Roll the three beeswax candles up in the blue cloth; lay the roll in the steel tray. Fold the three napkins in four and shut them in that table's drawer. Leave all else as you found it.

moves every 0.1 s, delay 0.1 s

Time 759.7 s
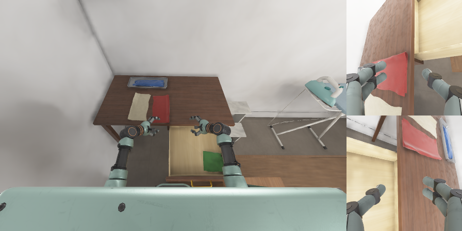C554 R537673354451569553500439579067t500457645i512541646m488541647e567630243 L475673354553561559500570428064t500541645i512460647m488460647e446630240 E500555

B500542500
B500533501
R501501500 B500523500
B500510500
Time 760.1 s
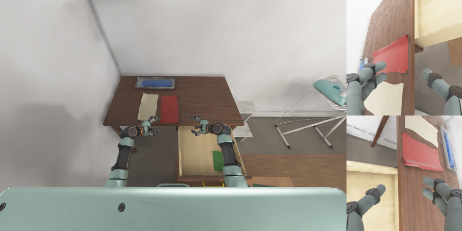C554 R537673354451569553499439579067t500457645i512541646m488541647e571630243 L475673354553560559500570428064t500541645i512460647m488460647e449630240 E500555

hold
hold
hold
hold
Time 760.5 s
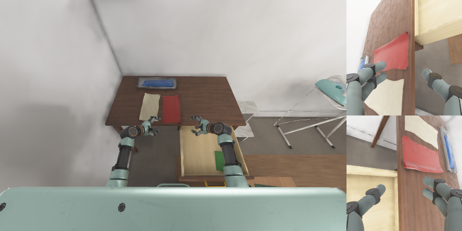C554 R535673354450569553500439579067t500457645i512541646m488541647e568630243 L474673354553561559500570428064t500541645i512460647m488460647e446630240 E500555

hold
hold
hold
hold
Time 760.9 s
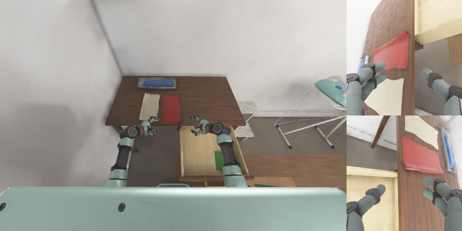C554 R536673354450569553499439579067t500457645i512541646m488541647e570630243 L474673354553561559500570428064t500541645i512460647m488460647e448630240 E500555

hold
R497503502 L503502502t500501500i500499500m500498500
R492506505 L505505505499500500500
R488507507500500501500 L507507508498500500500t500501500
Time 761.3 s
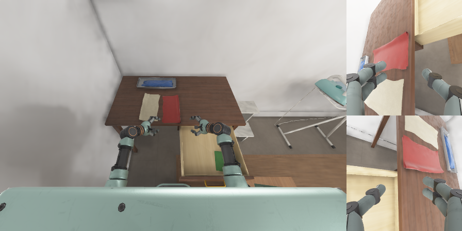C554 R535674355450569553499439579067t500457645i512541646m488541647e567630245 L475674355553561559500570428065t500542645i512459647m488459647e448630242 E500555

R487508508 L508508508498500500500i500499500
R487509509499499501500 L509508509
R485510509 L510509509498500500500
R484510510 L510509510
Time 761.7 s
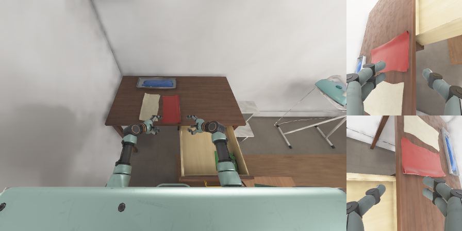C554 R527677359449569552500439580067t500457645i512541646m488541647e562629250 L478678359553563557500567426067t500542645i512459647m488458647e450629247 E500555

R483510510 L510509510498501499500
R483510511500499501500 L510509510498501499500
R484510511 L510509511498500500500
R485511510499500501500 L510510511498500500500
